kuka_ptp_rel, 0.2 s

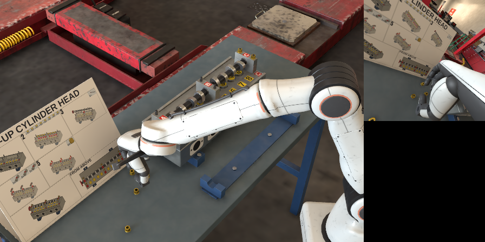R joints 2 20 101 -58 53 68, 678 -120 86, -1 0 -100, 55 -83 0, 17, tips 24 39 154, 24 94 157, 9 61 105, -14 58 94, -30 55 84. Torso joints 416. Base. Camera 478 805 1178, 5 -73 -68, -100 -7 0

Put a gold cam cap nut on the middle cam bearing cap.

PTP_REL {A1 -0.05, A2 2.69, A3 1.74, A4 -2.51, A5 -3.60, A6 5.87}
GRIP(17.4)
